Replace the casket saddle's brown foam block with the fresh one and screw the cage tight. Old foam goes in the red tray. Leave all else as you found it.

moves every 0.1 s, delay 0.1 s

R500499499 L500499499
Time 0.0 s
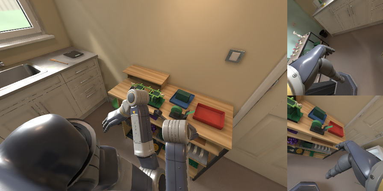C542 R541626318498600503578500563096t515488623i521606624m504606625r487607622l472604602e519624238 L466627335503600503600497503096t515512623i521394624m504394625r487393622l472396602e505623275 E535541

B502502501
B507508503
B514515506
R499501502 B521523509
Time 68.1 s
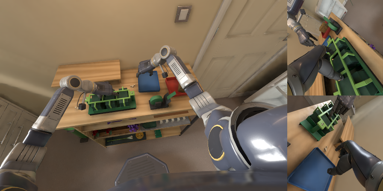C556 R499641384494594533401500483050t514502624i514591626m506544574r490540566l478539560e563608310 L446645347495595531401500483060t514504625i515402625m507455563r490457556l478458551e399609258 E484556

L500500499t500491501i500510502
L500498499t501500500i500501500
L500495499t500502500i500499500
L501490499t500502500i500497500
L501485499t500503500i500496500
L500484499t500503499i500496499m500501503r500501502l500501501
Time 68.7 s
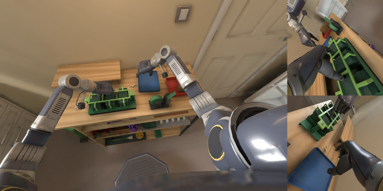C556 R499640384494594533401500483050t514502624i514591626m506544574r490540566l478539560e563608310 L446642346495595531401500483066t515507624i515398625m507455563r490457556l478458551e399608258 E484556

L500490499t500503499m500501507r501503503l501502505
Lm500502507r500501505l500501503
Lm500500506r500501503l501502503
Lt500501500m500500504r500499504l501502503
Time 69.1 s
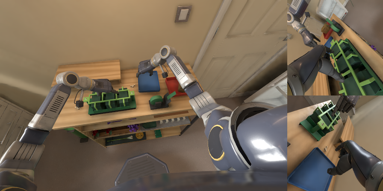C556 R499641384494594533401500483050t514502624i514591626m506544574r490540566l478539560e563608310 L446639347495595531401500483068t515510623i515396624m507457571r490459560l478460555e398607259 E484556

R500500499500501500500t501504500i501498500 L500497499t500494501i500504501m500500504r500501506l501501505
R496503500499506501500t501512500i501490500 L500488499t500487501i500512501
R491506500497512501500t500512500i500490500 L499478498t500488500i500512500
R487508500495516502500t500510500i500490500e495503499 L493478498499496499500t500490499i500508499
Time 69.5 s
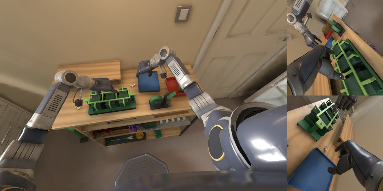C556 R498642385496595531401499490040t515510624i515584626m506544574r490540566l478539560e563608309 L446636347495595531401500483054t515501625i515406626m507457574r490460566l479461560e398606260 E484556

R486510500494519503500t500504500i500497500l500500499 L484484497498492498500t500489500i500509500
R486511501494520503500t501500500i500498500 L470495496496485497500t500487500i500513500e491499488
R485510501494520502500t500501500i500495500 L459504495495479496500t500495500i500505500m500500499r500500499e492503481
R485511501494521502500t500508499i501488498m500500498r500501498l501501498 L454508494494477495500t500499500i500501500r500500499e495506479
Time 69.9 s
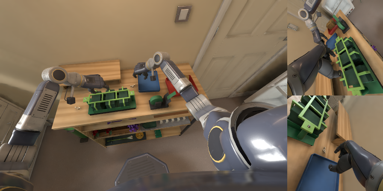C556 R492646385500597523402496519031t515515624i515579626m506544574r490540566l478539559e560611308 L436631345493596525406502466034t515487624i515419626m507457575r490460566l479461560e395605257 E484556

R485511501494521503500t500503500i500496500m500499500r500501500l501500500 L453509494494476495500t500498500i500503500r501500500e497506481
R486511502494520503500t500499500i500504500m500500501r500500501 L454509494494476496500r500500501e497505483
R486511502494520502500 L454508495494476496500t500499500i500502500m500500501e497503486
R486511501494520502500l500500501 L454508495494476495500t501492499i501508499m500500499r499500499l500500499e497501489
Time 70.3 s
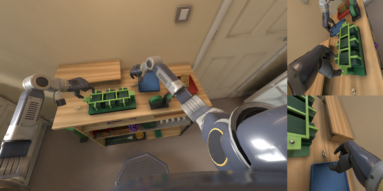C556 R486652386502599512413496549026t515518624i515575625m506543574r490540566l479539559e555612308 L415635343494599514425504434030t515485624i515422625m507457574r490460566l479461560e393607248 E484556

R486510501494520503500 L454509494494476495500t500499500i500501500m500500501r500500499l500500499e497500491
R487510501495520503500 L458510494494477496500t500495499i500506499m500500499e498500493
R489510501495518502500 L465511495495480497500t500502500i500497500m500500501r500500501l500500501e499500496
R493511500497512501500 L476513497496486498500i500497500e500500498
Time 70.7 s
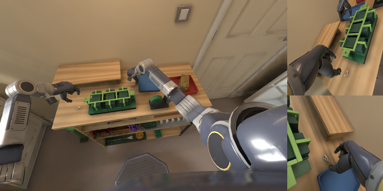C556 R479657387501600502434499575029t515517624i515577625m506544575r490540566l479539560e548612308 L394640340499600502456501410024t515481624i515427625m507457574r490460566l479461559e392608243 E484556

R497511500499506501500 L486513498498492499500
R500507499 L493514499499496500500
L496515499
R501499499 L498516499
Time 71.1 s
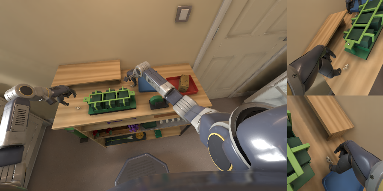C556 R478661387500600500438500579029t515517624i515577625m506544575r490540566l479539560e546613308 L389647339500600500463500407028t515483624i515423625m507457575r490460566l478461560e393609242 E484556

L499518499
L501520499
L501520499
L501518499
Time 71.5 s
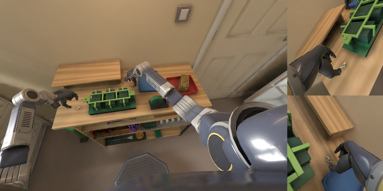C556 R478661387500600501438500578029t515517624i515577625m506544575r490540566l479539560e546613308 L389655339500600500463500407028t515483624i515423625m507457575r490460566l478461560e395611242 E484556

L501515499
L501508499
hold
hold
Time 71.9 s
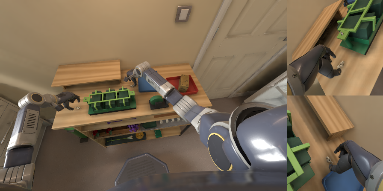C556 R478661387500600501438500578029t515517624i515577625m506544575r490540566l479539560e546613308 L389661339500600500463500407028t515483624i515423625m507457575r490460566l478461560e397613242 E484556

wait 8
R501504499t500506500i500495500 L501503500t500495500i500504500
R501508499 L501508499
R501510498i500495500 L502510499i500504500
R501510499t500504500i500495500 L502510499t500497500i500504500
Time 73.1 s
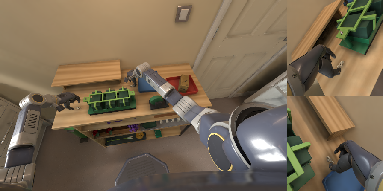C556 R478663387500600501438500578023t515521624i515574625m506544575r490540566l479539560e546613308 L389662339500600500463500407023t515479624i515426625m507457575r490460566l478461560e398613242 E484556

R501510499t500504500i500495500 L501510499t500497500i500504500
R502510498499500500500i500495500 L501510499i500504500
R502509499t500504500i500495500 L501508499t500497500i500504500
R501507499t500504500i500495500 L501506499t500497500i500504500
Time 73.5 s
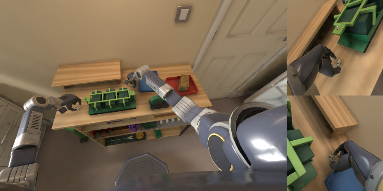C556 R478668386500600500438500578015t515525624i516567625m506544575r490540566l479539560e545614307 L389668339500600500463500407017t515476624i515431625m507457575r490460566l478461560e399615242 E484556

Rt500504500i500495500 L501503500t500497500i500504500
Rt500504500i500495500 L501501499t500497500i500504500
Rt499504500i500495500 Lt500497500i500504500
Rt499504500i500494500 Lt500497500i500504500
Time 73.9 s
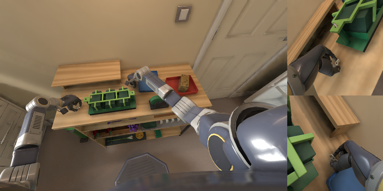C556 R478669386500600500438500578009t515530624i516562626m506544575r490540566l479539560e545614307 L389669339500600500463500407012t515473624i515435625m507457575r490460566l478461560e400615243 E484556

Rt500504500i501494500 Lt499497500i500504500
Rt500501499i500498499 Lt499497500i500505500
Rt501505498i501494497m500500498r500500499l500500499 Lt500497500i501505500
Rt501506498m500500497r500500497l501500497 Lt500496500i501505500
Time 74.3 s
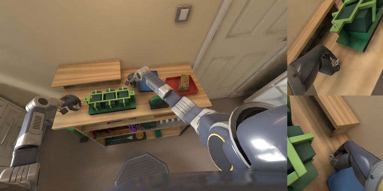C556 R478669386500600500438500578005t515532625i516559626m506544575r490540566l479539560e545614307 L389669339500600500463500407006t515469624i515439626m507457575r490460566l478461560e400615243 E484556

Rm500500497 Lt500496500
Ri501495499m500500497r500500497l501500497 L501500499t500497499i500505498m500500499r500500499l501500499
Rm500500497r500500497l500500498 Lt501495498i501507497m500500497r500500497l501500497
Rm500500497l500501498
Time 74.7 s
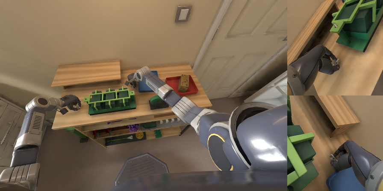C556 R478669386500600500438500578004t515532624i516558625m506544571r490540563l479539557e545614307 L389669339500600500463500407004t515468625i516441626m507457574r490460566l479461560e399615243 E484556

Lt501493499i501507499m500500497r500500497l500500497
Rm500500497r500501498l500501498 Li501506499m500500497r500500497l500500497
Lm500500497r500500497
hold
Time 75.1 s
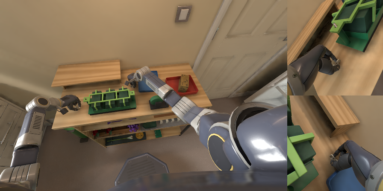C556 R478669386500600500438500578004t515532624i516558625m506544568r490540560l479540554e545614307 L389669339500600500463500407003t515468625i516443626m507457570r490460562l479461556e399615243 E484556

Lm500500497r500499498l500499499
R501498499 L501498499e496497500
R501489499 L501487499
R501478499 L501475500
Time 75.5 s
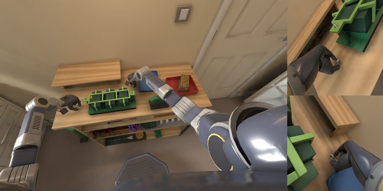C556 R478667386500600500438500578004t515532624i516558625m506544566r490541559l479540553e546614307 L389667339500600500463500407003t515468625i516442626m507457567r490459560l478460554e398614242 E484556

R501472497 L501468500501500500500
R502470494 L502467499501501500500
R503469486 L506468499500505500500
R503469478 L510469500499509500500
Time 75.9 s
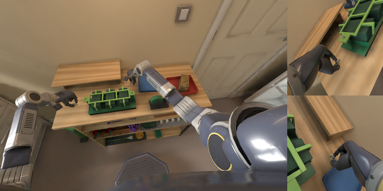C556 R478656384500600500438500579004t515532624i516558625m506544566r490541559l479540553e547613307 L390655339500600501462501408003t515468625i516442626m507457567r490459559l478460554e396612241 E484556

R503470472 L516470501500515500500
R503470469e509505493 L520471501500520500500e488483515
R503470468 L522473501500522500500e488481517
R503469468 L523473501500522500500
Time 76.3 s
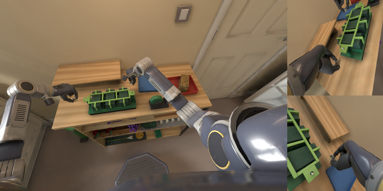C556 R479641371500600500438500579004t515532624i516558625m506544566r490541559l479540553e552617302 L398641340499600501437500423003t515468625i516442626m507457567r490459559l478460554e391605247 E484556

R503470468 L523473501500522499500
R503471469 L522473501500521499500
R503476472 L521474502500520500500
R503482476 L519478501499519500500
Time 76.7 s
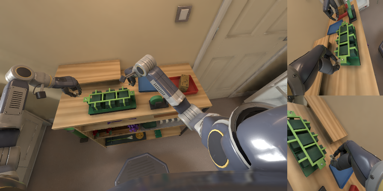C556 R480630359500600500438499579004t515532624i516558625m506544566r490541559l479540553e552618301 L406631341500600501417500444003t515468625i516442626m507457567r490459559l478460554e389600254 E484556

R502493484 L514489500499514500500
R501503491 L509501500500508500500
R500511495 L505511500
R500515498 L502516499500501500500
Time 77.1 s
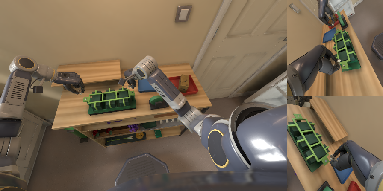C556 R481628353500600500438500579004t515532624i516558625m506544566r490541559l479540553e552620299 L412628342500600500408500460003t515468625i516442626m507457567r490459559l478460554e389595260 E484556

R501516499 L501517499
R501515499 L501515499
R501509499 L501510499
hold
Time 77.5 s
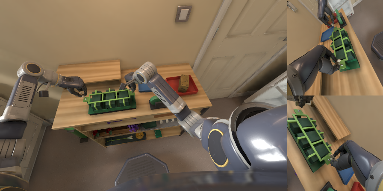C556 R481635353500600499438501578004t515532624i516558625m506544566r490541559l479540553e553622294 L412635341500600500408500461003t515468625i516442626m507457567r490459559l478460554e391598260 E484556

hold
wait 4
R500504500 L501503499
R500508501 L501507500
R501509500 L501509500e500500501
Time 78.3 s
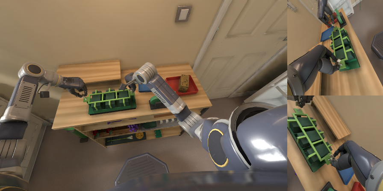C556 R481637353500600500438500578004t515532624i516558625m506544566r490541559l479540553e553623293 L412636342500600500408500460003t515468625i516442626m507457567r490459559l478460554e391599260 E484556

R501508500 L501508499
R501506499 L500506499
R501505499 L501504499
R501504499 L501503499
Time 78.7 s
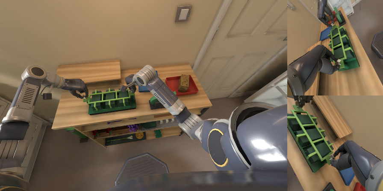C556 R481640353500600500438500578004t515532624i516558625m506544566r490541559l479540553e553623292 L412639342500600500408500461003t515468625i516442626m507457567r490459559l478460554e391599259 E484556

L501502499
R500501501 L502501500
R499501501 L503500500
R501500498 L500500499
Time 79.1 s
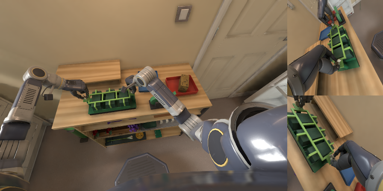C556 R481641354500600500438501578004t515532624i516558625m506544566r490541559l479540553e553624291 L412641342500600500408500460003t515468625i516442626m507457567r490459559l478460554e392600259 E484556

R503500496 L497500497
L498500498
R500500499 L501500499
R500501500 L501501499
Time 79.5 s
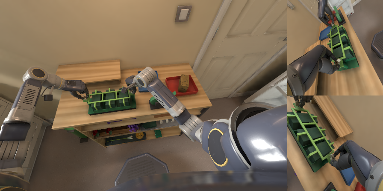C556 R481641353500600500438500578004t515533624i516559626m506544566r490541559l479540553e553624290 L412641342500600500408500461003t515467625i516441626m507457567r490459559l478460554e392600259 E484556

R500501500 L501501499
R500501500
L501501500
hold
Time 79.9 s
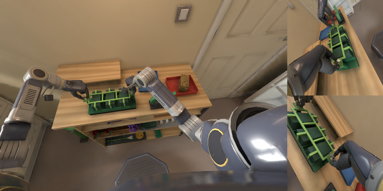C556 R481642354500600500438500578004t515532624i516558625m506544566r490541559l479540553e553624291 L412642342500600500408500460003t515467625i516442626m507457567r490459559l478460554e392600259 E484556

hold
L501501499
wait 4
Rt501503499i500498499 L501500499t500497499i500503499
R501499499t500499500i500499500 L501499499t499500500i500501500
R501498499t500499500i500502500 L500498499t500501500i500498500
R501498499t500497500i500503500 Lt500503500i500497500
R501497499t500496500i500504500 L501497499t501504500i500496500
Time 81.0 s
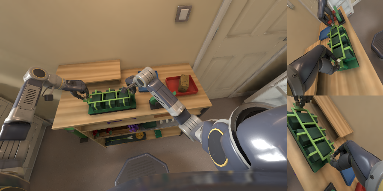C556 R481642353500600500438501578007t515530624i516560625m506544566r490541559l479540553e553624290 L412641342500600500408500460006t515469625i516439626m507457567r490459559l478460554e392600259 E484556

R501496499t500492500i499509500m500500502r500500502l500500502 L501496498t500507500i499491500m500500502r500500502l500500501
R500496499t500487500i499516500m500501503l500500503 L500496498t500514499i499485499r500501503l500500502
R500496499t500490500i499513500m500501504l500500503 L500496499t500511499m500500502l500500503
R501496499m500500502r500500502 L501496499t500507500m500500502r500501503
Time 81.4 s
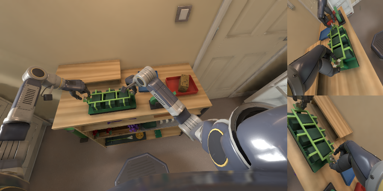C556 R481640353500600500438500578023t515520624i515572626m506545569r490541561l478540556e553624291 L412640341500600500408500461022t515479624i515428626m507457568r490460562l478460556e392600259 E484556

R503496499m500499504r500500502l500500502 L501496498m499500505r500500502
R511497498m500499504r500500502 L497497493r500500502l500500502
R519499496501500500500r500500502 L494498488m500500504r500500502
R519500493r500500502l500500501 L495499488r500500502
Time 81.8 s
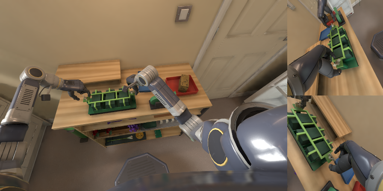C556 R484639353500600500438500578029t515517624i515576626m506544573r490541563l478540558e554624290 L411639340500600500408500460028t515483625i515423625m506457573r490460564l478460558e391600258 E484556

R516499491r500500502e507504487 L496500489500499500500r500499501l501501501
R513500489500496500500l501499501 L495500487499495500500
R511500486500493500500 L492500485499491500500
R505500484499492500500 L488500488500489500500
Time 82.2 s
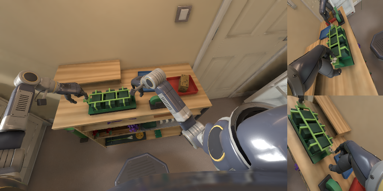C556 R490639349500600501435499576030t515516624i515579626m506544574r490541566l478540559e556627283 L408639335500600500410500456029t515483625i514421625m507457575r490460566l479461559e390602253 E484556

R498500484499492500500 L485499493500488500500i501504500
R492500487500491500500i501496499 L485499500500488500500i501505500e497499494
R487500491500491500500 L488500507500488500500
R484500498500491500500i501497500 L494500512500489500500i500504500
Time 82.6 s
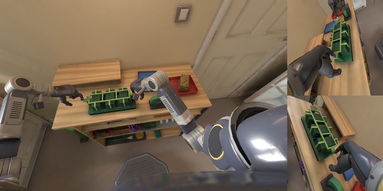C556 R488639344500600500426499567029t515516624i515576625m506544574r490541566l479539559e556628280 L402639333500600500420500440028t515483625i516423625m507457575r490460566l479461559e390604247 E484556

R485500505500492500500 L500500515500489500500
R489500511500492500500i500501501 L507499514500488501500
R493500516500491500500i500503500 L514499511501488501500i499498500
R499499519500492500500i500505500 L518500506501488500500
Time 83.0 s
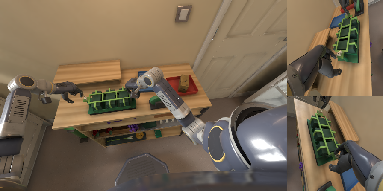C556 R483640347500600500418500557026t515516624i516572625m506544574r490541566l479539559e556625287 L403639339500600499432500427026t515483625i516428625m507457575r490460566l479461559e391605249 E484556

R506499519500492501500i500506500 L520500500500489500500i499495501
R512499515500492501500i499506501 L521500493500489500500i499494501
R517499511501492500500 L519500488500489500500
R520500505501492500500 L515500483500489500500i500496500e508512482
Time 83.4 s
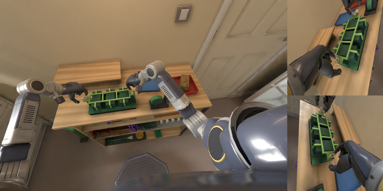C556 R485640354500600500411500546030t515517624i516578626m506544574r490541566l479539559e558622294 L410640339500600500446500416028t515483625i514424626m507457575r490460566l479461559e394609245 E484556

R520500499500492500500 L509499480500489500500
R517500492500492500500i499498500 L501499480500489500500
R512499487500492500500i499496500 L495499483499489500500
R505499485500492500500i500494499 L490499488499488500500i501505500
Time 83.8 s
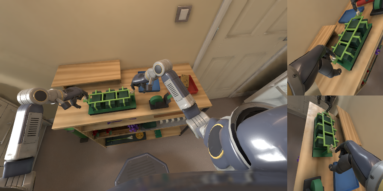C556 R492640353500600501406499534032t515516624i514582626m506544574r490541566l479539559e561622293 L412640331500600501461501408031t515483625i514418626m507457575r490460566l479461559e398615236 E484556

R499500484500492500500i501493499 L487500494500488500500i501506499
R492500486500492500500e502498504 L486500501500489501500i501507499
R487500490499491500500i501496500e500495510 L487500507500489501500i500505499
R484500497499491500500i501499500 L492500512500488500500i499502500
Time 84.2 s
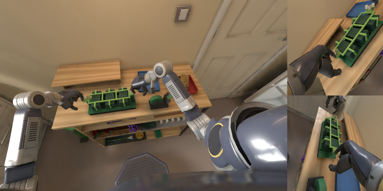C556 R490640347500600500402500520027t515516624i515574625m506544574r490541566l479539559e561622293 L406640331500600500480500402027t515483625i516426625m507457575r490460566l479461559e400617234 E484556

R483500504500492500500 L499500516500488500500
R486500510500492500500i501503501 L506500516500488500500i499498501
R490500515500492500500i500505501 L512500514500489500500i499496501
R496499518501492500500i500506501 L517500509500489500500i499494501
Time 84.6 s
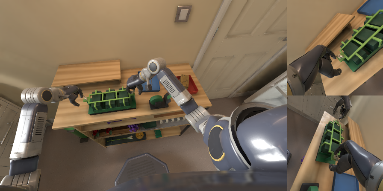C556 R484640350500600500400500509027t515517624i516572625m506544574r490541566l479539559e560619299 L407640337500600500496500400025t515483625i515428625m507457575r490460566l479461559e401617238 E484556

R502499519501492500500 L521499504500488500500
R509499517500492501500i499505500 L523499497500489500500i500494500
R514499513500492501500 L522500492500489501500e510507499
R518500507501492500500i498500500 L517500486500489501500e511508495
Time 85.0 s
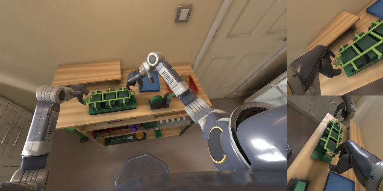C556 R486640357500600500400500496030t515517624i516580626m506544574r490541566l479539559e559613306 L415640338500600500514500401029t515483625i514421626m507457575r490460566l479461559e405619241 E484556

R519500500500492500500 L511499483500489500500e512509492
R516499493500492500500i499496500 L504499482500489500500i501504500
R512499489500492500500i500494500 L497500484500489500500i501506500
R506500485500491500500i501493500 L491500489500489500500i501507500
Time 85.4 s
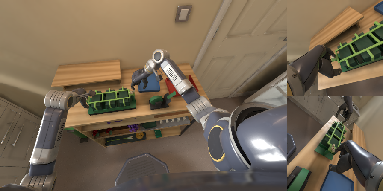C556 R492640357499600500401500484031t515516624i513582626m506544574r490541566l479539559e561612306 L418640331500600500531500405031t515483625i515418626m507457575r490460566l479461559e410623238 E484556

R499500483500491500500i502493500 L487500494499488500500i501507499
R492500485500492499500 L485499501499488500500i500505499
R486500489500492499500 L486499508500488500500
R483500495500491500500 L490500513500488500500i499499500
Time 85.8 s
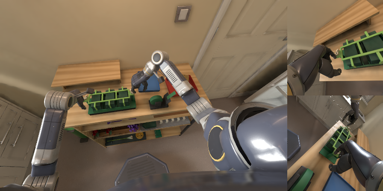C556 R491640352500600501404500472027t515516624i515573625m506544574r490541566l479539559e561613306 L413639331500600500548500412026t515483625i516428624m507457575r490460566l479461559e411624238 E484556

R482500501500491500500i500503500 L496501516500489500500i498497501
R483500508500492500500i500505500 L503501518500489501500i498495501
R486499514500492500500i500507500 L509500517500488501500i499493501
R493499518500492500500i499506500 L516499513501488500500i500494501
